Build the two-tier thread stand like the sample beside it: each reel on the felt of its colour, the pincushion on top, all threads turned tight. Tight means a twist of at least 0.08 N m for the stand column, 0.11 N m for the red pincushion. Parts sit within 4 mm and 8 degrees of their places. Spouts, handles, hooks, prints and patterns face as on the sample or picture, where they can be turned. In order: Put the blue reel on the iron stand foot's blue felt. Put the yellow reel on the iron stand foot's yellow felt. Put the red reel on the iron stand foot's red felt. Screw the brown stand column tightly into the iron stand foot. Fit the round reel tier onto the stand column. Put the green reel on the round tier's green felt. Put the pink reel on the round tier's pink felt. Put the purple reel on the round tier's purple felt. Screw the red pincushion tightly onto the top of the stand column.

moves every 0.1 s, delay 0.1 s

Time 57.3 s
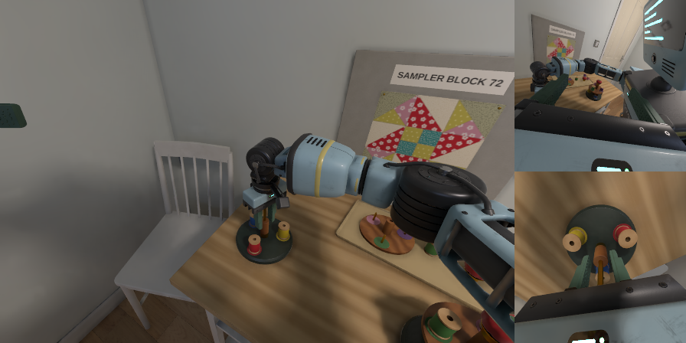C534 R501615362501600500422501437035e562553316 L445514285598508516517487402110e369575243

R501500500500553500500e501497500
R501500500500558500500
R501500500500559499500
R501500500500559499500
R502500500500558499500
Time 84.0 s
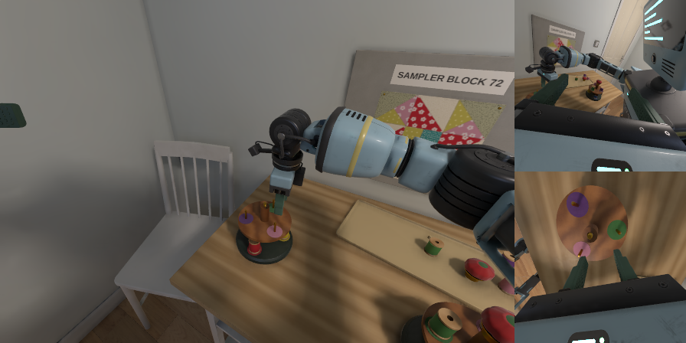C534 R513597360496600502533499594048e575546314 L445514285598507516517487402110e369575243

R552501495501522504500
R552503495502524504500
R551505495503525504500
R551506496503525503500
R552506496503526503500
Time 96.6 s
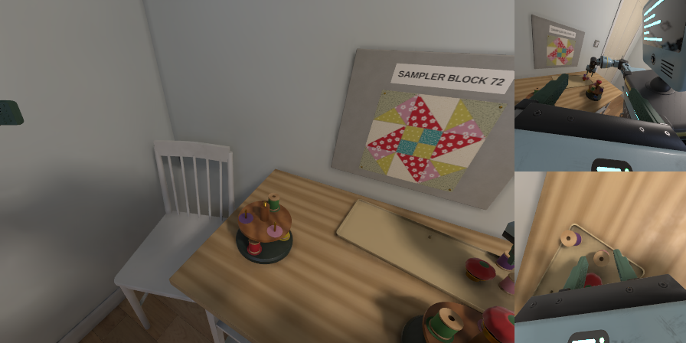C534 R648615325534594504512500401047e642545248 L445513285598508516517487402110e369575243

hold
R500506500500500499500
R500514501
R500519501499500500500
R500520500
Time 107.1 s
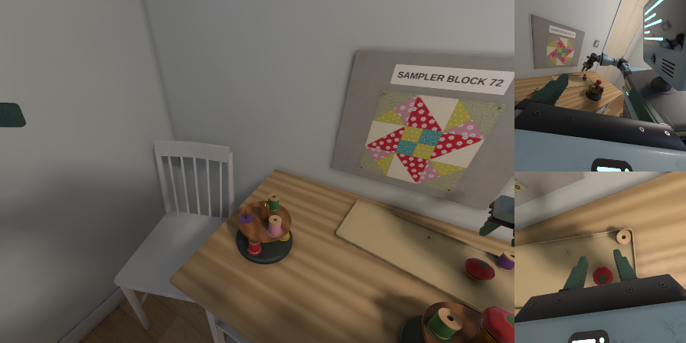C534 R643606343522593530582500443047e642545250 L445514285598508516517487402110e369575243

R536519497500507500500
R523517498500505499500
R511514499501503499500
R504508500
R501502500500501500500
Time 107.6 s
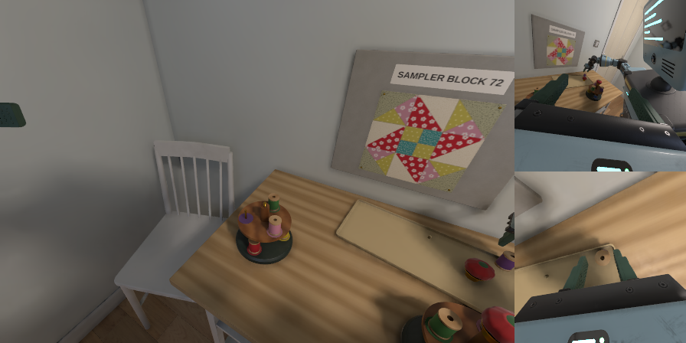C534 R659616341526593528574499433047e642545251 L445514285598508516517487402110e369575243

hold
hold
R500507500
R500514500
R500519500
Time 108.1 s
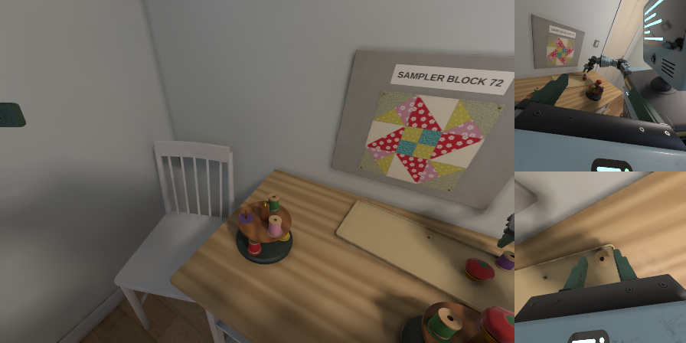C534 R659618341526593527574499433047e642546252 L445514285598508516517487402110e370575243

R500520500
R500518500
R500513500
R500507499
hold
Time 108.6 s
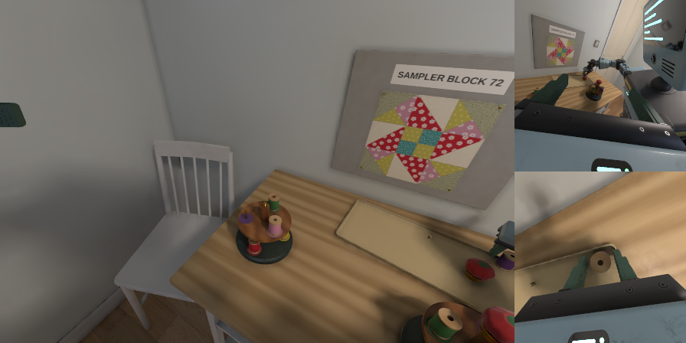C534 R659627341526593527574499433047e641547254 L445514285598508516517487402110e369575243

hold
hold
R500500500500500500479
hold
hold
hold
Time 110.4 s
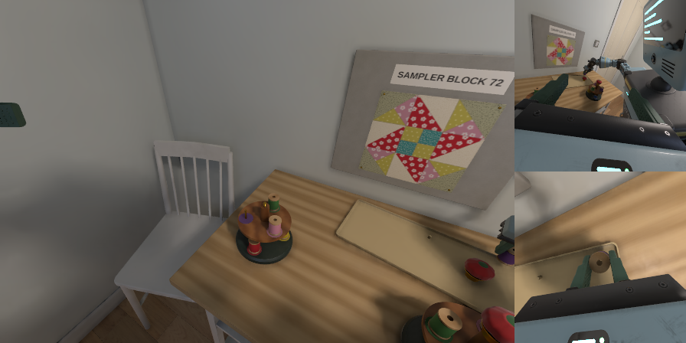C534 R656620342524593529577500436031e641546252 L445514285598508516517487402110e369575243

R451479507499488500500
R447483508499487500500
R445485508500486501500
R445487508500486501500
R444488508500485501500
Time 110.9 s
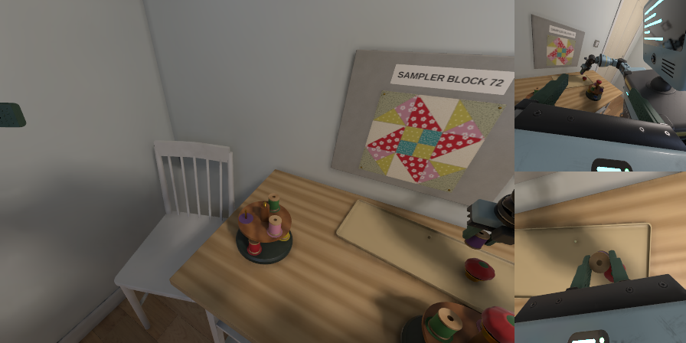C534 R630609345518593533589499455031e641545254 L445514285598508516517487402110e369575243

R445489508500485500500
R445490508500484500500
R444490508500484500500
R445490508500484500500e490503526
R445489508500484501500
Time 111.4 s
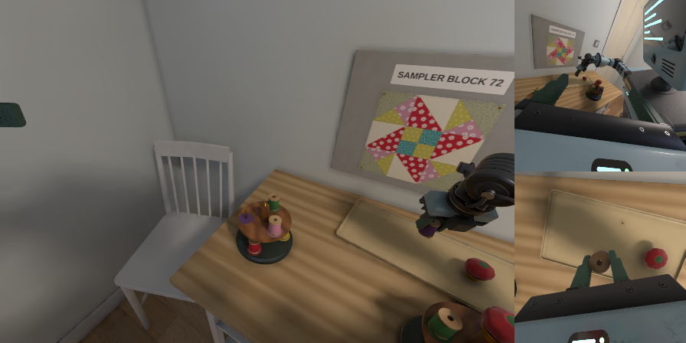C534 R603603349508593536598499479031e638549264 L445514285598508516517487402110e369575243

R445489508500483501500
R444490507500483500500
R444489507500483500500
R444489507500483500500
R445490507500484500500
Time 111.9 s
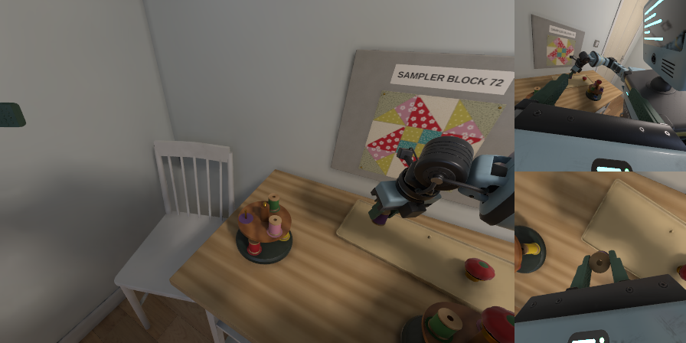C534 R572597353497593537599499511031e628551280 L445514285598508516517487402110e369575243

R445490507500484500500e473499531
R445489507500483501500e469497531
R445489507500484501500e468498529
R444489507500484500500e464498529
R444490507500484500500
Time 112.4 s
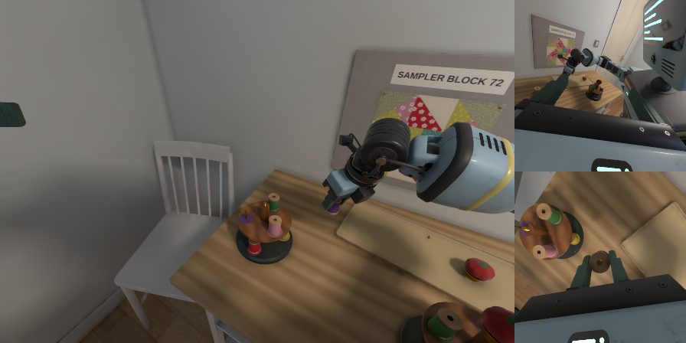C534 R539591357484593533590500543031e613551297 L445514285598508516517487402110e369575243

R444491507501485500500
R445492507501486501500
R445494506500486501500
R444499506500487500500
R446504507501488500500
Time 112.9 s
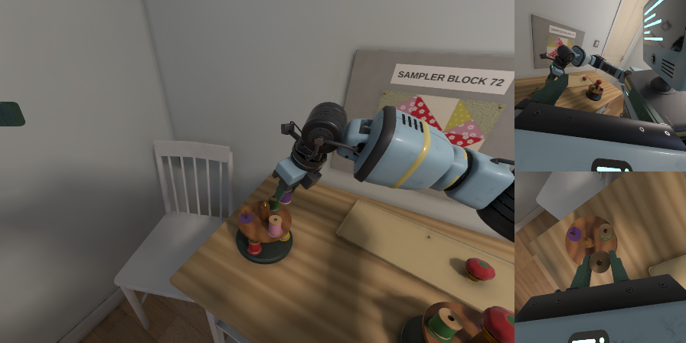C534 R512587360476593528576500565031e590550310 L445514285598508516517487402110e369575243

R454512506501489500500
R465519504500491500500
R479520502500494501500
R491517501500496501500
R498510501
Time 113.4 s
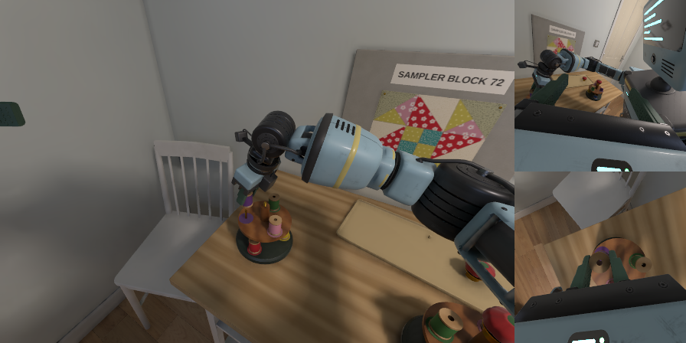C534 R487593362471593522561500579031e571553315 L445514285598508516517487402110e370575243

hold
hold
R501501499
R501504500501500499500
R501507500
R500508500
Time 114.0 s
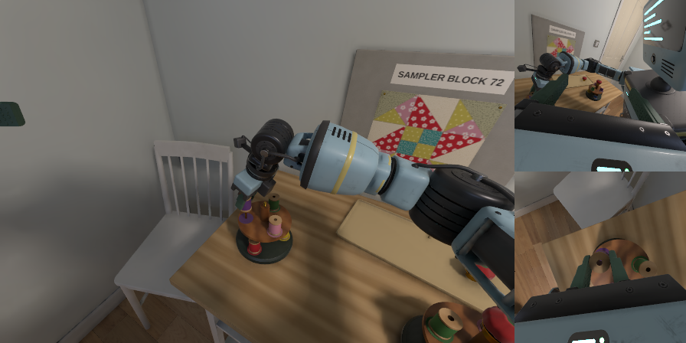C534 R486596363470593522560500580031e571555315 L445514285598508516517487402110e369575243

R500511500
R500513500e501503499
R500514500
R500512500
R500511499
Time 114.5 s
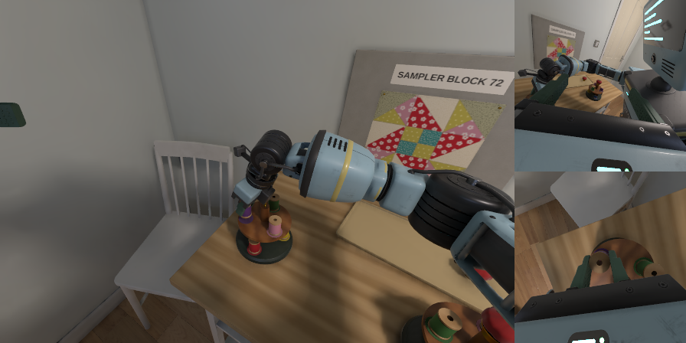C534 R486603363471593523560499580031e571557314 L445514285598508516517487402110e369575243

R500507500
hold
hold
hold
R500501500500500500512
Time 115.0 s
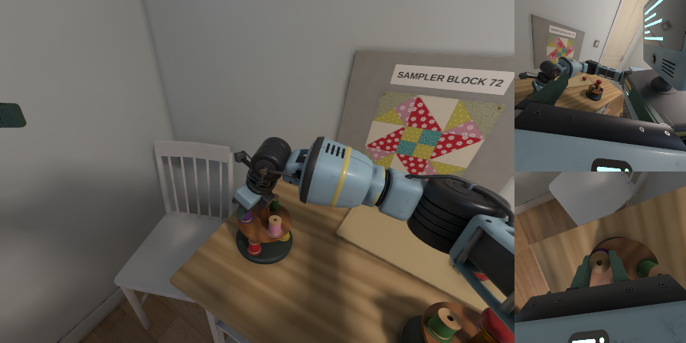C534 R486606363471593523560499580031e571558314 L445514285598508516517487402110e369575243

hold
hold
hold
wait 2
R500490500500500500526
R502480499
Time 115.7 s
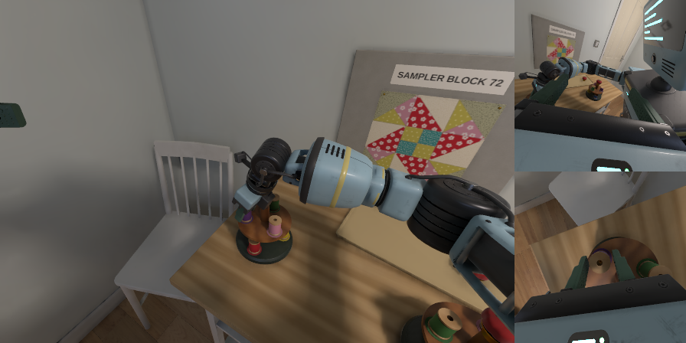C534 R486606363471593523560499580043e571559314 L445514285598508516517487402110e369575243

R510471498499500499500
R521468496498500498500
R536473493498500498500
R548481489498500497500
R555491488497501497500
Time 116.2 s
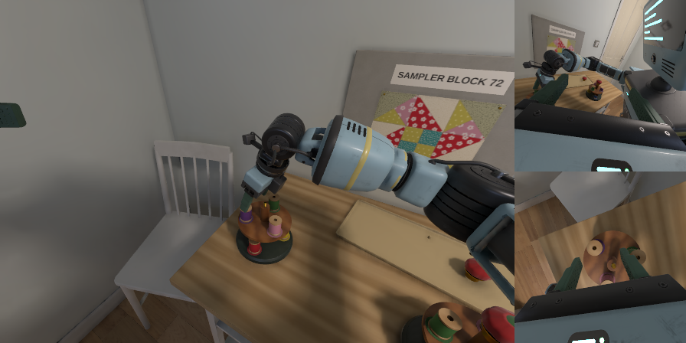C534 R495593361472594521560499580069e578552314 L445514285598507516517487402110e370575243

R555497488497500497500
R555503488497500497500
R555505488497500496500
R556507488497500496500e539497477
R556508489497500496500
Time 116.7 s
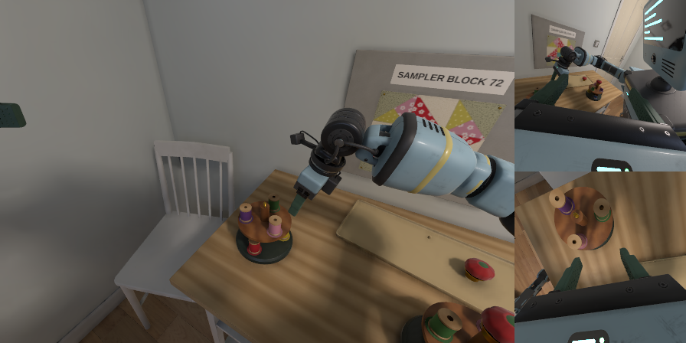C534 R525591355478596517560500580069e602551305 L445514285598507516517487402110e369575243

R555508488497500497500
R554509488497500497500
R554508488497501496500
R555509488497501496500
R555508489497500496500
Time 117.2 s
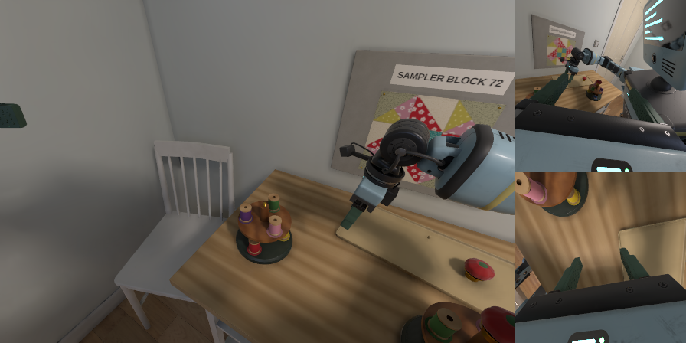C534 R555596348484598512560500580069e621551290 L445514285598508516517487402110e369575243

R555508489497500496500
R555508488497500496500
R555508488497500496500
R554508489497501497500
R554509489497501497500
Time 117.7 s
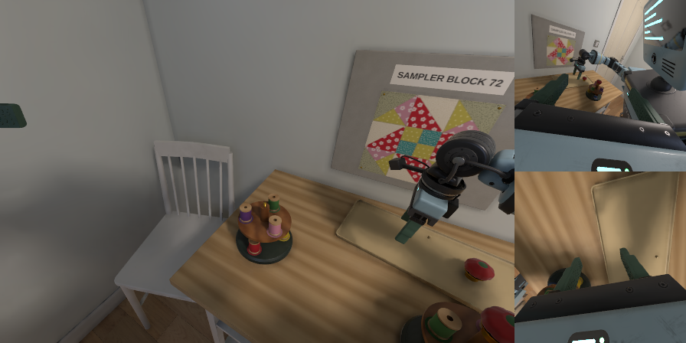C534 R582600343491599508560500580069e633550274 L445514285598508516517487402110e369575243

R555510489497500496500
R554511488498500496500
R553513488498500497500
R552515489498500497500
R546517491498500498500
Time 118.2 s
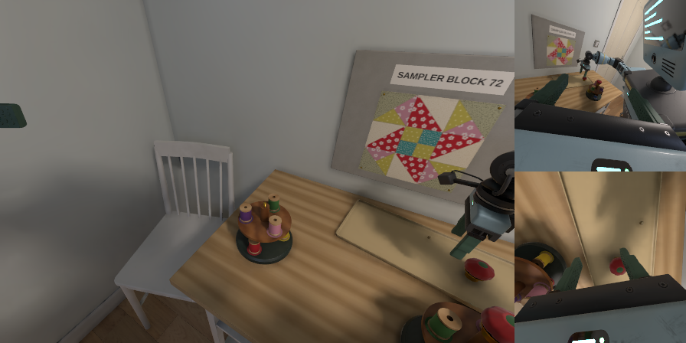C534 R612605337497600503561500579069e639547261 L445514285598508516517487402110e369575243

R538519492498500498500
R524518495499500498500
R512515497
R504508500
R501502500
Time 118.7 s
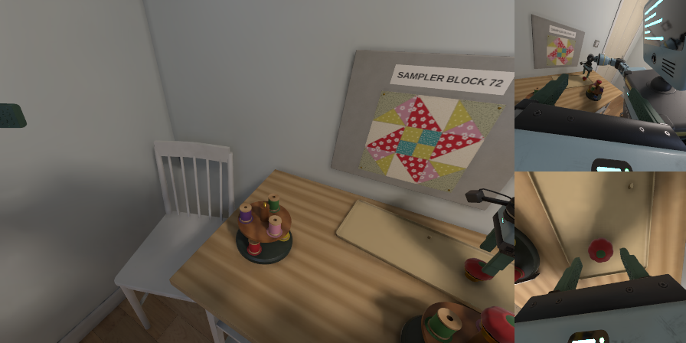C534 R632614333500600500561500580069e640547257 L445514285598508516517487402110e369575243

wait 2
R500500500
R500501500
R500507500
R499515500499501500500
R499521500
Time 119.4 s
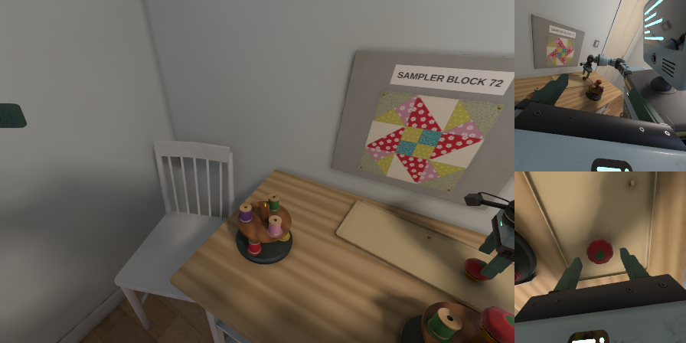C534 R632617333500600500561500579069e640547257 L445514285598508516517487402110e369575243

R500523500
R500519500
R500513500
R500507500
hold
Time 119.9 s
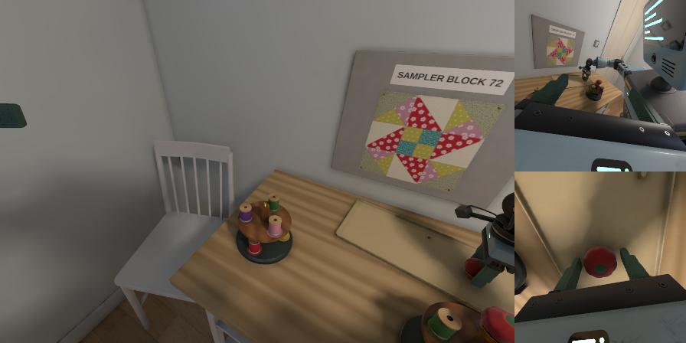C534 R632627333500600499561501579069e639549259 L445514285598508516517487402110e369575243

hold
hold
R500500500500500500477
hold
hold
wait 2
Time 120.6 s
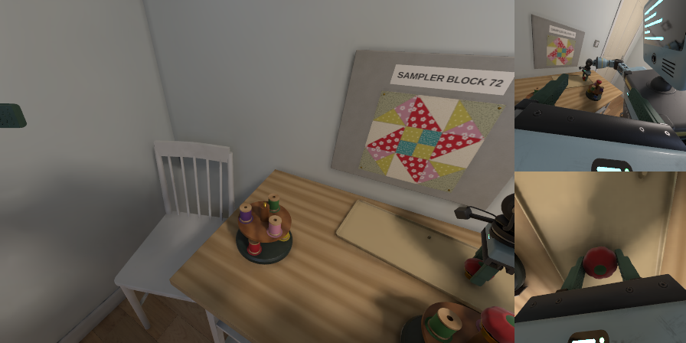C534 R632627333500600499561500579053e639549260 L445514285598508516517487402110e369575243

hold
R500500500500500500492
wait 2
R500491500500499500500
R497481501500497500500
R487473503500490500500
R474470506500483500500
R462472509500477500500
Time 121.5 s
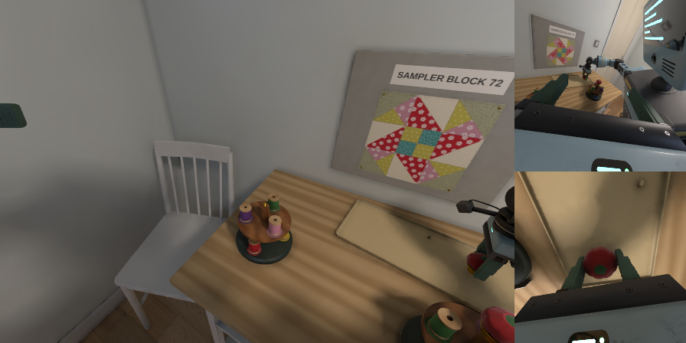C534 R630621333500600499556500583052e640548259 L445514285598508516517487402110e369575243

R454477511500473500500
R450481512500470500500
R449483512500469500500
R448486512499467500500
R447487512499466500500
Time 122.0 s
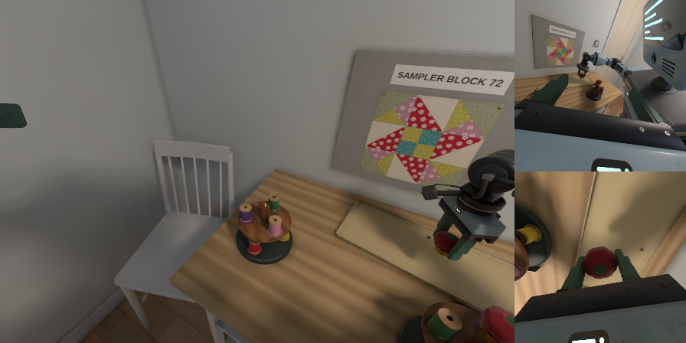C534 R608609338501600500514500599052e636550268 L445514285598508516517487402110e369575243

R448488512500465500500e482504530
R448488512500465500500e478502533
R448488512500464500500e475504533
R447489512500463500500e472503533
R448489512500464500500
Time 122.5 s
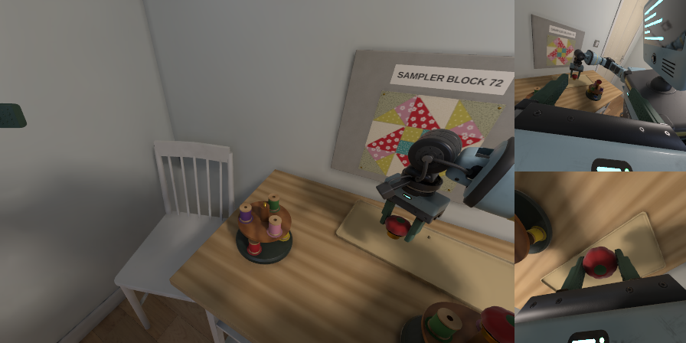C534 R577602345501600500444501583052e624553285 L445514285598508516517487402110e369575243

R448489512500464500500
R447488512500463500500
R447488513500464500500
R447489513500465500500
R447489512500465500500
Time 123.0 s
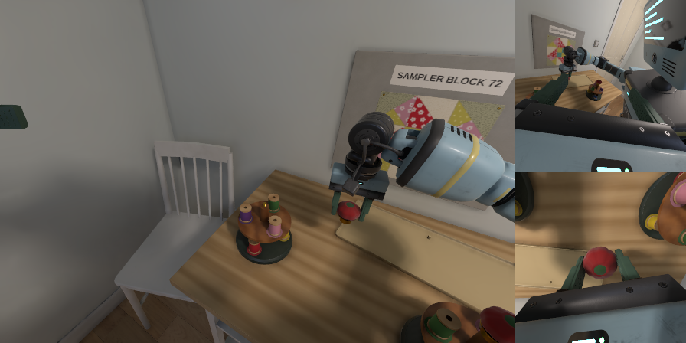C534 R548596352501600500404501529052e605554302 L445514286598508516517487402110e369575243

R447489512500466500500
R448489512500468500500
R447490513500470501500
R448491512500471501500
R454493511501475500500
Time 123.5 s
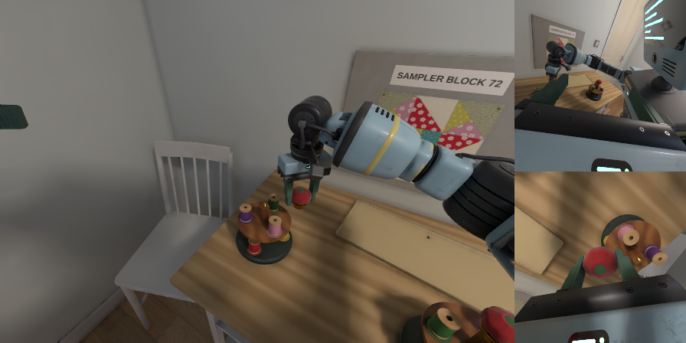C534 R522590357501600500404501473052e580550313 L445514286598508516517487402110e369575243

R461496509501481500500
R472501506500487500500
R484505504500492500500
R493506502
R498506501500499501500
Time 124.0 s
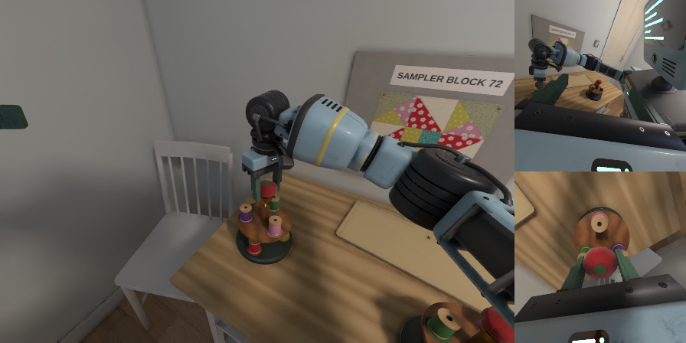C534 R501589362501600500421501439052e561547316 L445514286598508516517487402110e370575243

R500504500
R501501500500500500500
hold
hold
R500501499
R501502499
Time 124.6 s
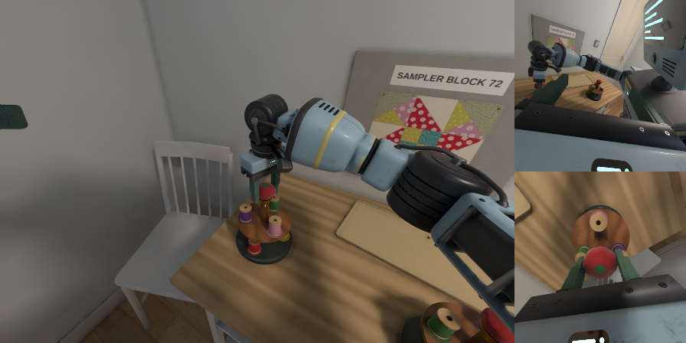C534 R500591362500600500421500438052e561548316 L445514286598508516517487402110e369575243

R501503499500499499500
R500504499
R500505500
R500505500
R500505500
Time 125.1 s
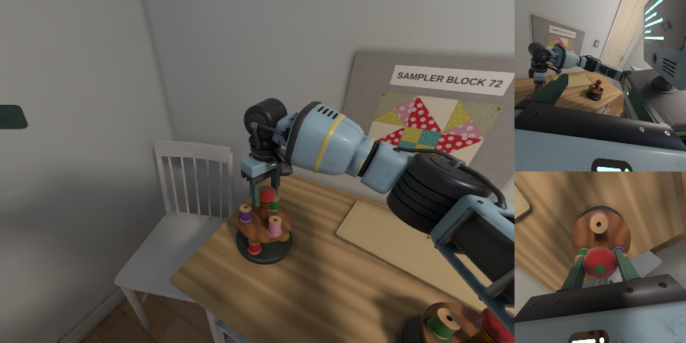C534 R501593362501600500422501437052e561549316 L445514286598508516517487402110e370575243

R500506500
R500505500
R500500500
hold
hold
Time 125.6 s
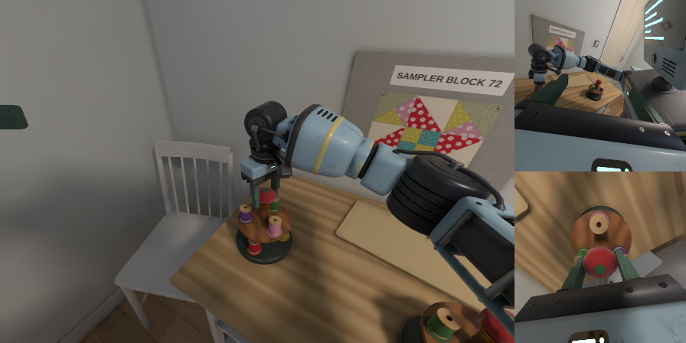C534 R500594362501600500422501437052e561550316 L445514286598508516517487402110e369575243

hold
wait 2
R500500500500515500500
R500500500500530500500
R500500500500543500500
R500500500500552500500
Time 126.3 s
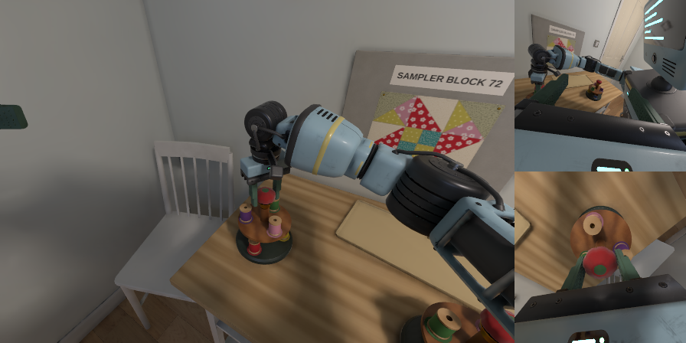C534 R500594362501600500410501456052e561550316 L445514286598508516517487402110e369575243

R500500500500557501500
R500500500501557501500
R500500500500557500500
R500500500500558501500
R500500500500558501500
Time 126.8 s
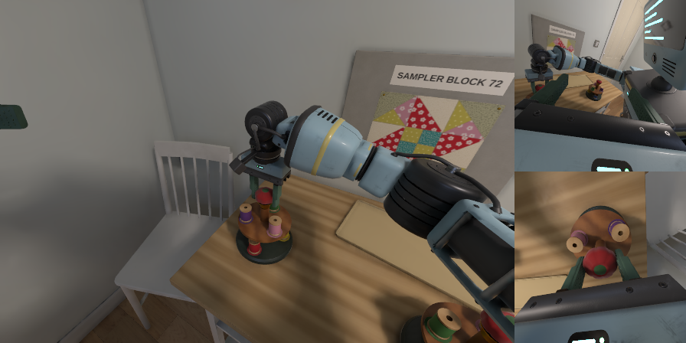C534 R500594362501600499422501563052e560552316 L445514286598508516517487402110e369575243

R500500500500557501500
R500500500501557501500
R500500500501558501500
R500500500500558501500
R500500500500557500500
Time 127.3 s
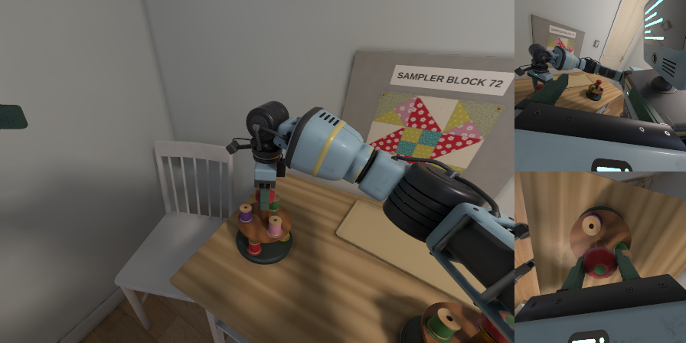C534 R500595362499600499519501598052e561553315 L445514286598508516517487402110e370575242

R500500500500557500500e499508499
R501500500500557500500
R500500500500558500500
R500500500500558500500
R500500500500557500500
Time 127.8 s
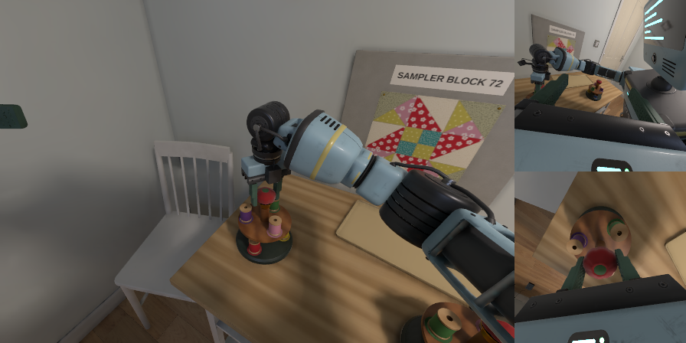C534 R500595362499600500595501530052e560557315 L445514286598508516517487402110e369575243

R501500500500557501500
R500500500500558501500
R500500500500558500500
R500500499500557501500
R500500500501557501500
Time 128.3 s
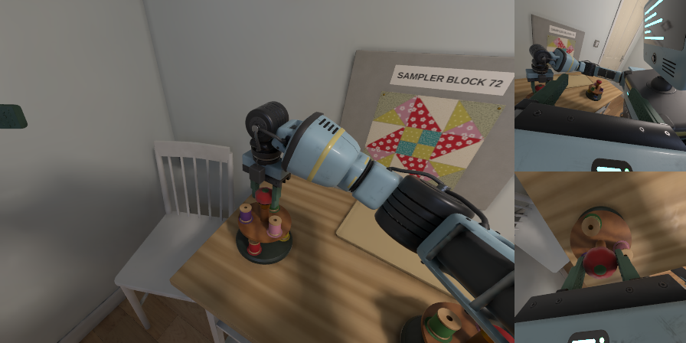C534 R500595362500600501572501431052e559559315 L445514286598508516517487402110e369575243

R500500500501557501500
R500500500501556501500
R500500500500548501500
R500500500501537501500e500501500
R500500500501521500500
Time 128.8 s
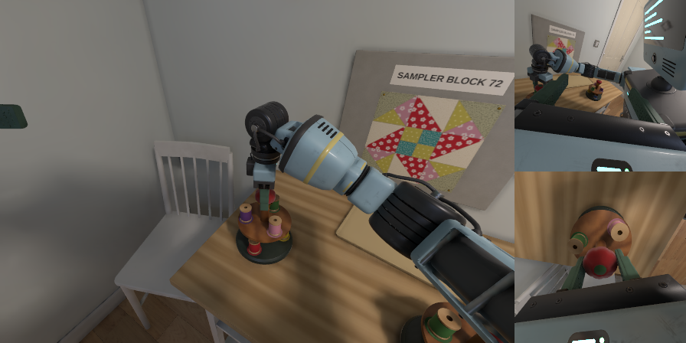C534 R501595362500600501483501401052e557562314 L445514286598508516517487402110e369575243

hold
hold
hold
R500500500500486500513
R500500500500470500500
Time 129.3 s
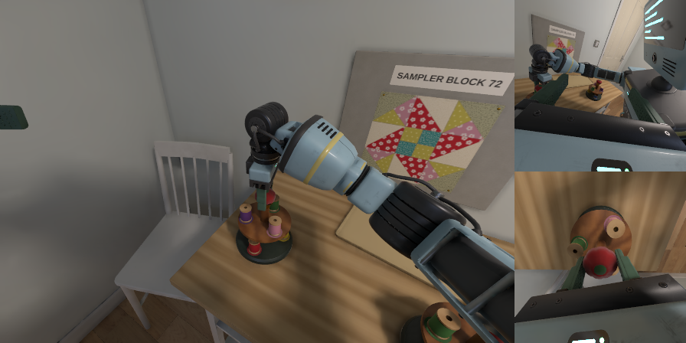C534 R500595362500600501474501403052e557562314 L445514286598508516517487402110e369576242

R500500500501456500500e509486503
R500500500501447500500e511479504
R500500500500444499500
R500500500500443499500
R499500500500442500500
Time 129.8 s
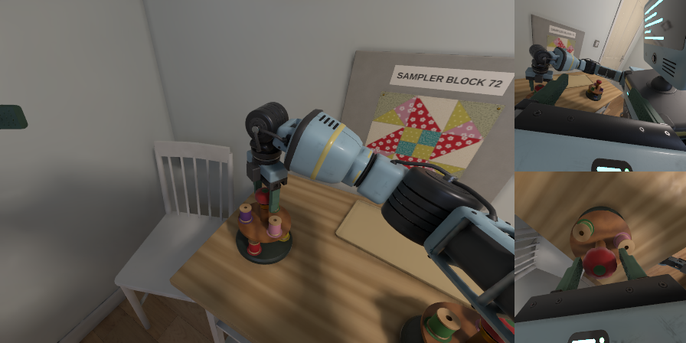C534 R500595362500600501559501419065e560555315 L445514286598508516517487402110e369575243

R500499500500442500500
R500500500500442500500
R500500500500442500500
R500500500500443500500
R500500500500442500500
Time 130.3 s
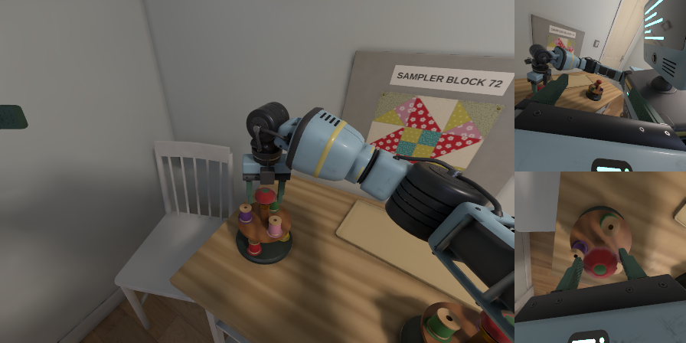C534 R500595362499600501600501504065e561553316 L445514286598508516517487402110e369575243

R500500500501442500500
R500500500501442500500
R500500500500443499500
R500500500500443499500
R500500500500442500500
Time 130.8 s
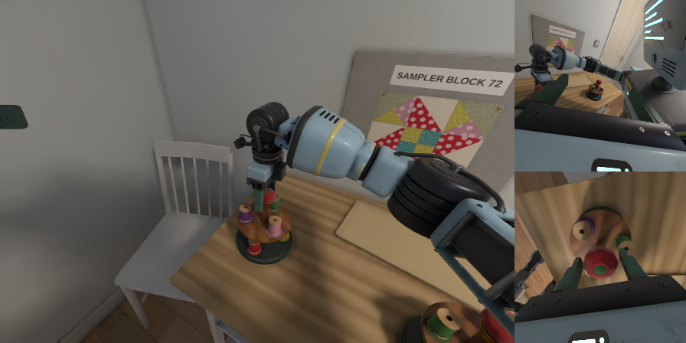C534 R500595362499600500534501594065e562551316 L445514286598508516517487402110e369575243

R500500500500442500500
R501500500500442500500
R500500499500443500500
R500500500500443499500
R500500500500442499500
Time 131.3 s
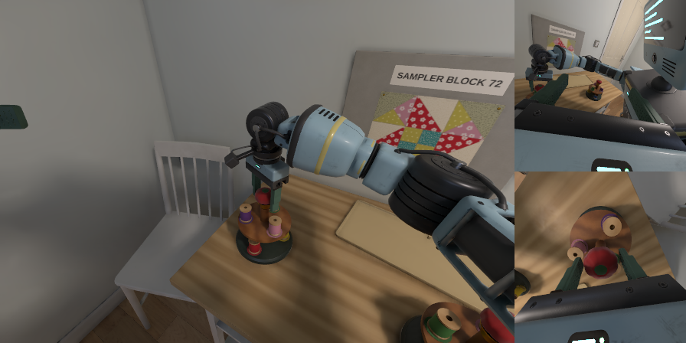C534 R500595362500600499441500581065e562550316 L445514286598508516517487402110e369575243

R500500500500442500500
R500500500500442500500
R500500500500442500500
R500500500500444500500
R500500501500452500500
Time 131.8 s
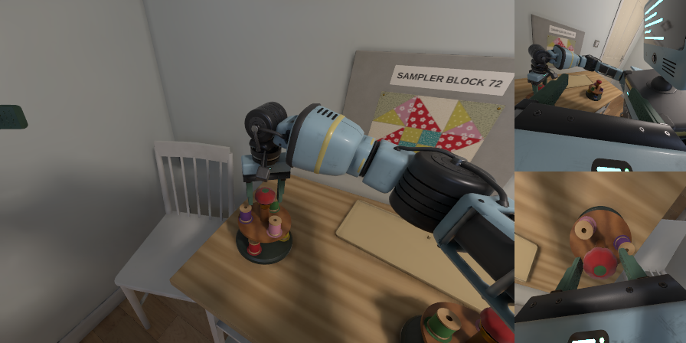C534 R500595362501600500403500476065e561548316 L445514286598508516517487402110e369575243

R500500500500463500500
R500500500500479500500
hold
hold
R500500500500500499500
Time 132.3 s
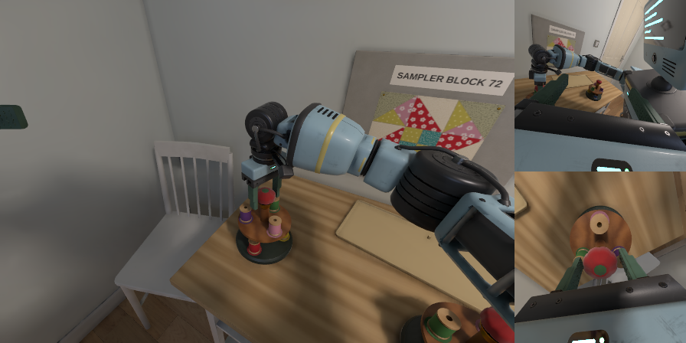C534 R500595362500600500423500436065e562548316 L445514286598508516517487402110e369575243

hold
R500500500500502500481
R500500500500514500500
R500500500500529500500
R500500500500543500500
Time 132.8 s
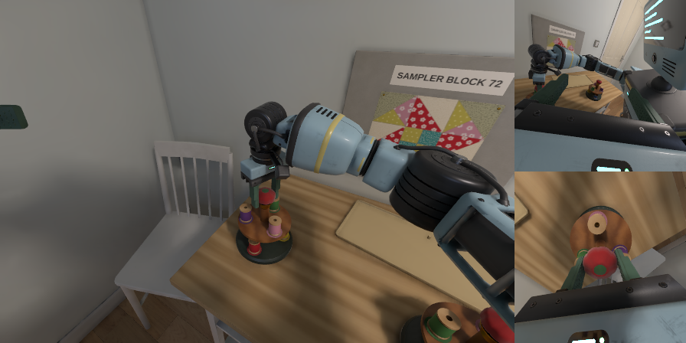C534 R500595362501600500418501442053e561548316 L445514286598508516517487402110e369575243

R500500500500553501500
R500500499500557501492
R500500500500557500500
R500500500500557501500
R500500500500558501500
